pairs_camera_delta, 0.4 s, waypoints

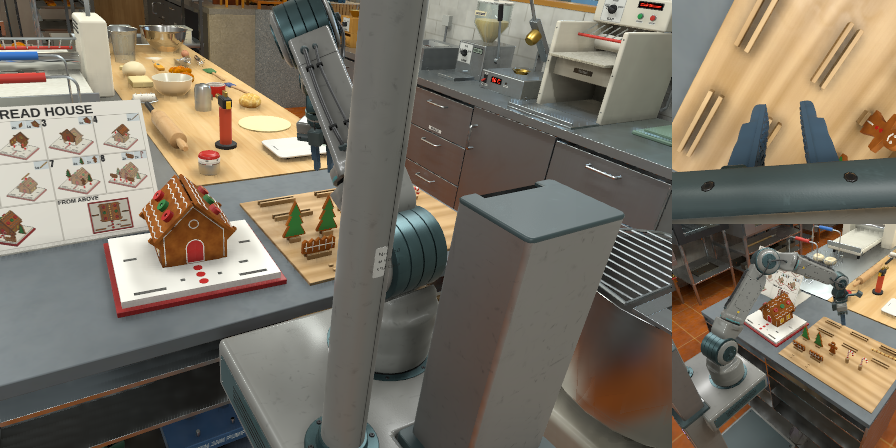R -30 -145 1312, 5 81 59, 92 19 -34, 26. Base. Camera 603, 8 -89 -46

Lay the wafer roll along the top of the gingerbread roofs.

position x=+95 y=+10 z=+90 rotation rx=-5.8 ry=+17.7 rz=+18.0 | base forward=+0 left=+0 turn_left=+0.0
